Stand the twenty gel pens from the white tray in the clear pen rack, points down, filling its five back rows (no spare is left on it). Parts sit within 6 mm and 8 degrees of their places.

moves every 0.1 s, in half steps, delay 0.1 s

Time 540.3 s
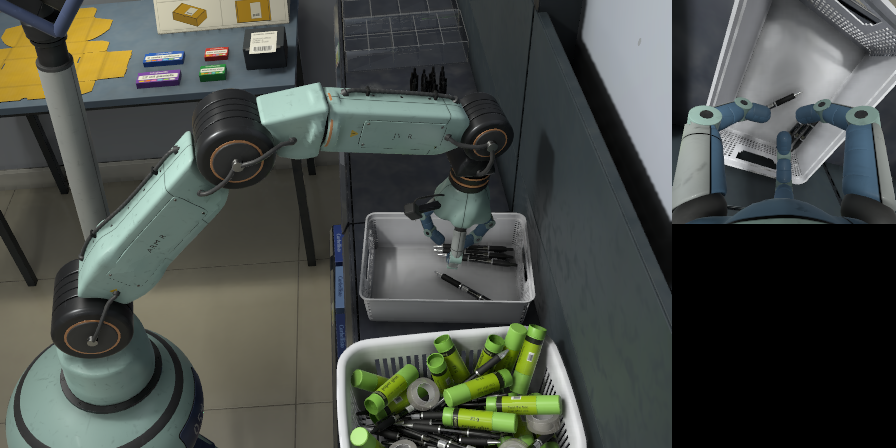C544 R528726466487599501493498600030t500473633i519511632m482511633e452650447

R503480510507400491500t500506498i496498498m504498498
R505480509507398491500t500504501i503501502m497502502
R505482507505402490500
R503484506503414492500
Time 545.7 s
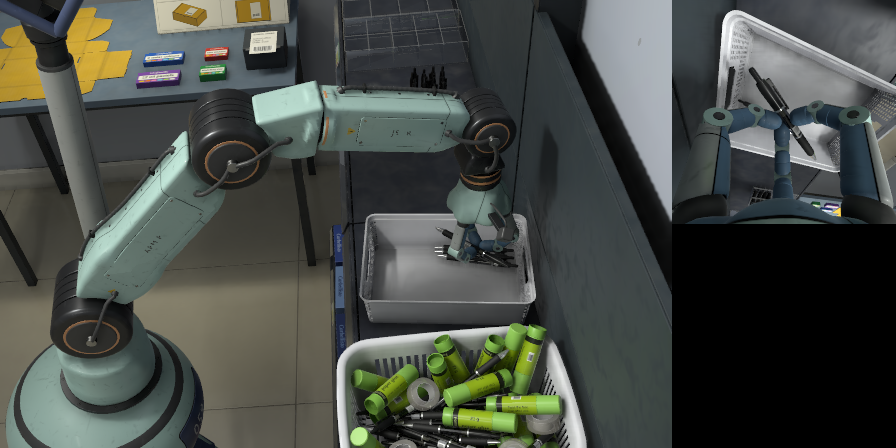C544 R537724461500600500403500523007t500488630i515507631m494501631e452650445

hold
R497500514494498499500
R493498531488496497500
R486494559479490492500
R479492584469486489500
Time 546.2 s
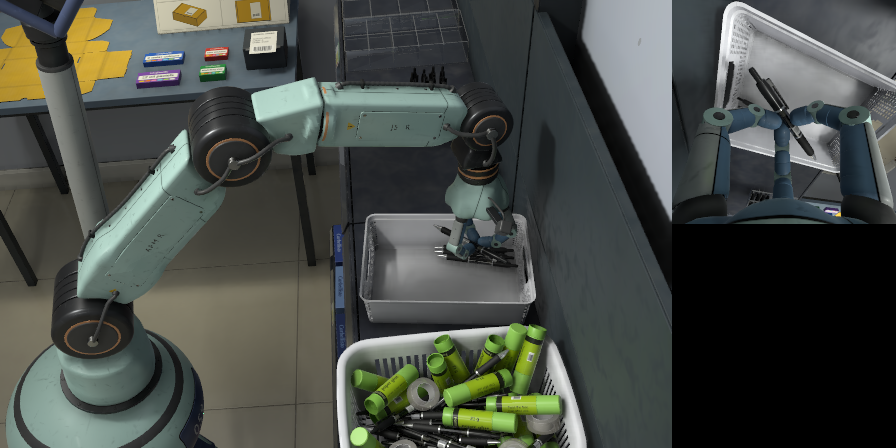C544 R536723466502600494402503521007t500488630i515507631m494501631e451649450

R472488608462482482500
R471486624457478473500
R468486629459478468500
R466490631462476462500
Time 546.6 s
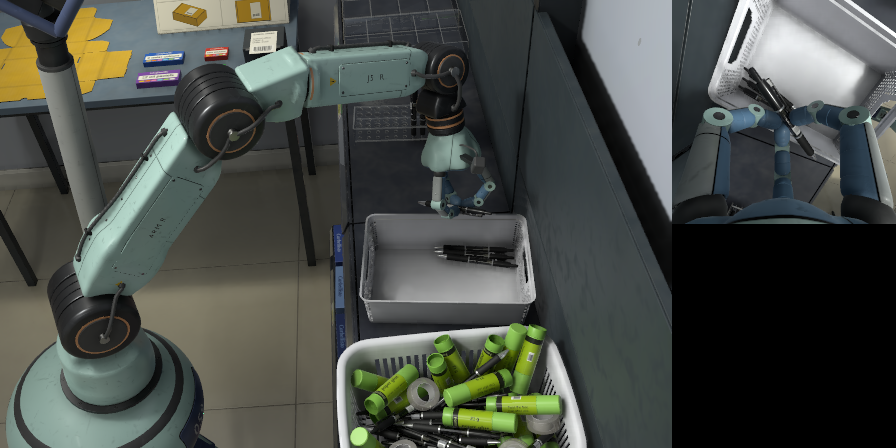C544 R531721488520592467403522503007t500488630i515507631m494501631e444650467

R466492629464474458500
R466492629469472454500
R466494629475470451500
R466494627481468450500
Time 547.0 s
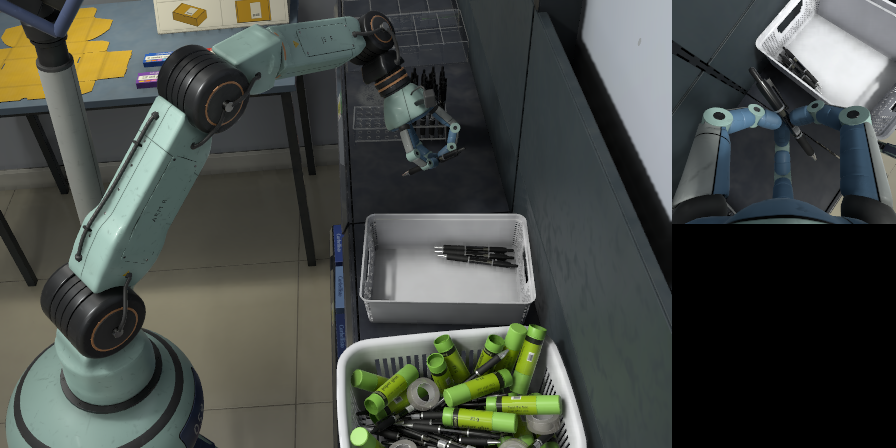C544 R525718516554570453416549476007t500488630i515507631m494501631e436653483

R466496627485466448500
R466498627489466449500
R467500625493464449500
R467502625497460449500
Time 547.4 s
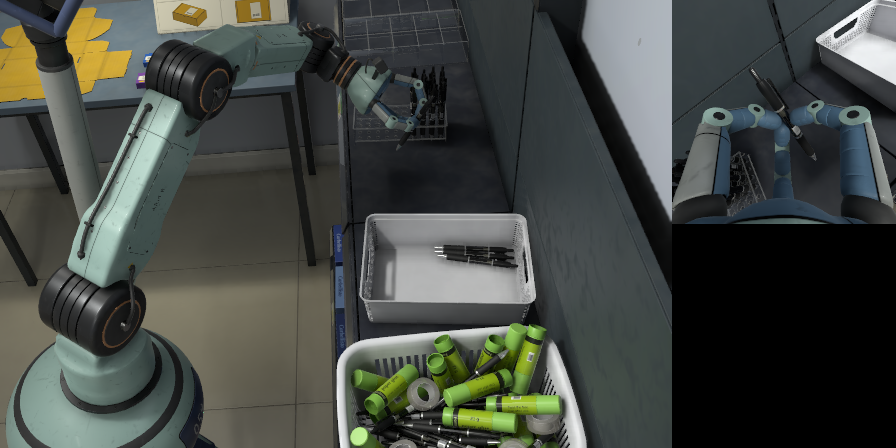C544 R518716544585538464449572453007t500488630i515507631m494501631e428660497

R469504623505460452500
R469506621509458455500
R473508606510462463500
R477508588509466471500
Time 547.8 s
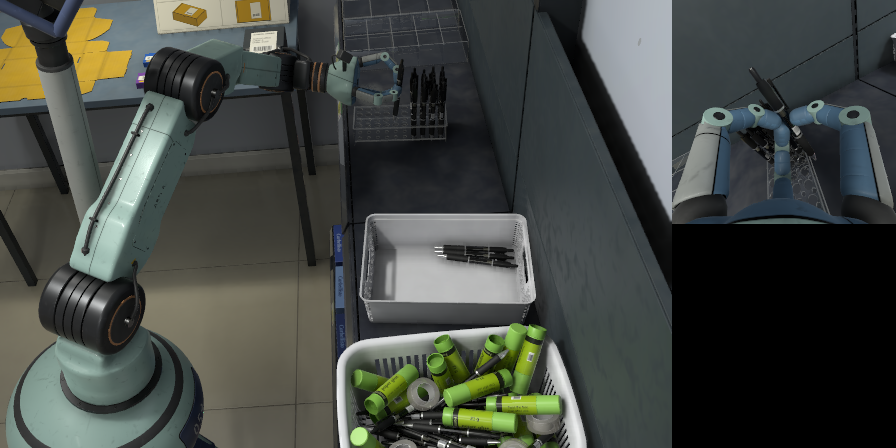C544 R512716572600505492491584447007t500488630i515507631m494501631e424670507

R483504563508474479500
R490504537505484487500
R498502516503492494500
hold
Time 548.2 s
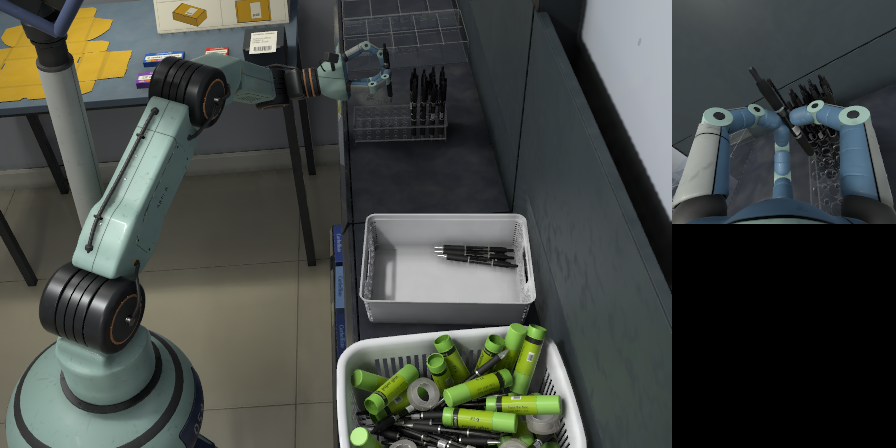C544 R508717585599492508511586451007t500488630i515507631m494501631e424675510

R502498498
hold
hold
hold
R508504499500500498500
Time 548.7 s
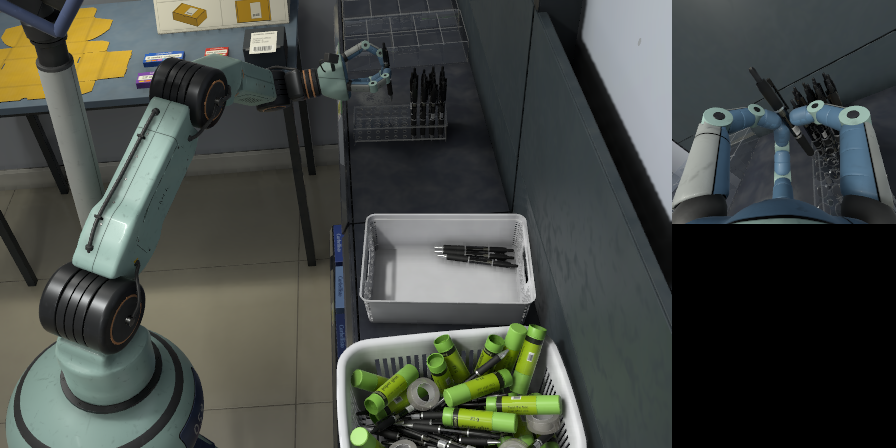C544 R509717585599491509512587451007t500488630i515507631m494501631e424675510

R518510500
R528518501
R530524501500498498500
R522528500
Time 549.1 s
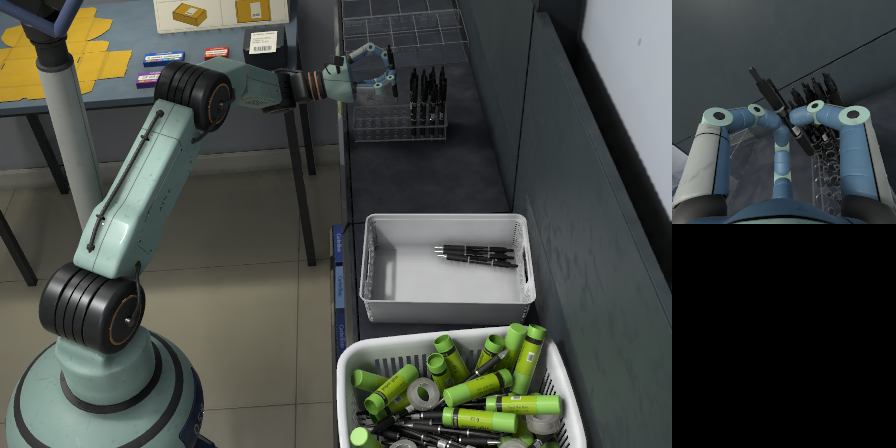C544 R513719585599490509513587452007t500488630i515507631m494501631e427679511

R512530499
R506530501500500502500
R504528500500500504500
R506524501499500508500
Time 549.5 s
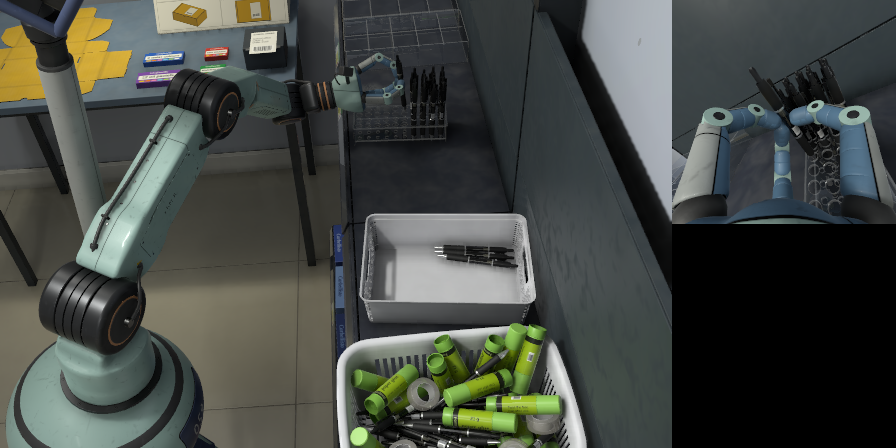C544 R516726585599491510513587452007t500488630i515507631m494501631e428683512

R506518501499500510500
R504512500499500510500
R502508500
Rt500503499
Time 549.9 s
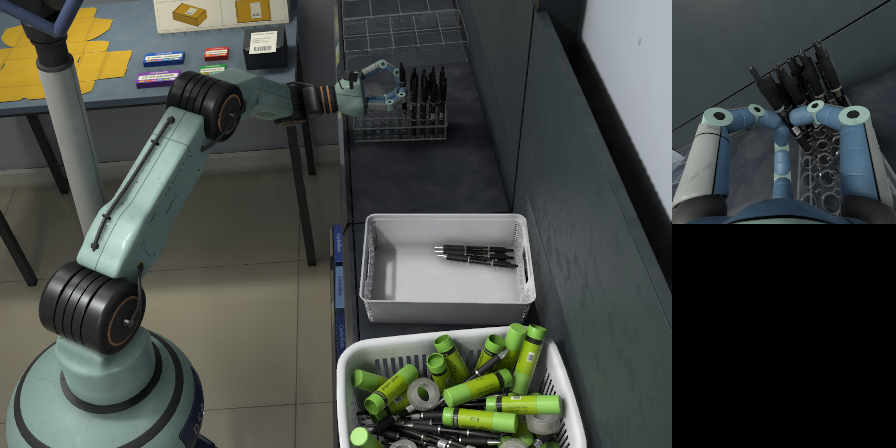C544 R517729585599497510507587451007t500488630i515507631m494501631e429683512

R502504500
hold
R500502500500500500500
hold
